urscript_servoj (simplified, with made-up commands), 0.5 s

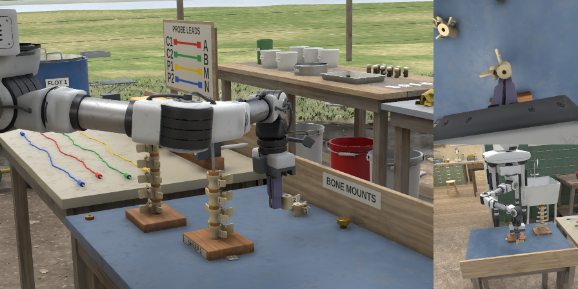R joints 57 85 -93 92 83 -86 -139, 789 -101 82, 4 0 -100, -10 -100 0, 3. Torso joints 657. Base. Camera -126 -1349 546, 51 83 -21, 85 -53 -3
servoj([0.9897, 1.4831, -1.6176, 1.6045, 1.4546, -1.4963, -2.4244])
rq_move(249)
set_torso([0.657])
set_base([0.000, 0.000, 0.0000])

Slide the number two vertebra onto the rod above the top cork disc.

servoj([1.0317, 1.6114, -1.4740, 1.7324, 1.5929, -1.6539, -1.7768])
rq_move(254)
set_torso([0.659])
